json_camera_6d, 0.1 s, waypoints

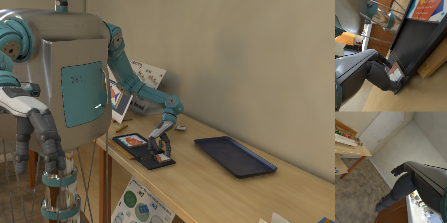R -204 85 490, 17 98 -6, 75 -17 -64, 96, tips 15 -12 123, 21 106 124, 4 106 125. L -26 179 1272, 19 98 -6, 81 -12 57, 33, tips 14 -13 124, 15 -78 126, 7 -45 63. Base. Camera 572, 7 -95 -29
{"right": {"position": [-0.204, 0.085, 0.490], "rotation": [0.642, -0.061, 0.764, 0.748, -0.172, -0.641], "gripper": 0.096, "thumb": [0.015, -0.012, 0.123], "index": [0.021, 0.106, 0.124], "middle": [0.004, 0.106, 0.125]}, "left": {"position": [-0.026, 0.179, 1.272], "rotation": [-0.552, 0.156, 0.819, 0.812, -0.122, 0.570], "gripper": 0.033, "thumb": [0.014, -0.013, 0.124], "index": [0.015, -0.078, 0.126], "middle": [0.007, -0.045, 0.063]}, "base": [0.000, 0.000, 0.000]}

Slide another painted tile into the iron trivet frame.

{"right": {"position": [-0.204, 0.085, 0.491], "rotation": [0.642, -0.061, 0.764, 0.748, -0.172, -0.641], "gripper": 0.096, "thumb": [0.015, -0.012, 0.123], "index": [0.021, 0.106, 0.124], "middle": [0.004, 0.106, 0.125]}, "left": {"position": [-0.028, 0.179, 1.276], "rotation": [-0.551, 0.154, 0.820, 0.813, -0.125, 0.569], "gripper": 0.018, "thumb": [0.015, -0.027, 0.123], "index": [0.016, -0.064, 0.123], "middle": [0.007, -0.045, 0.063]}, "base": [0.000, 0.000, 0.000]}
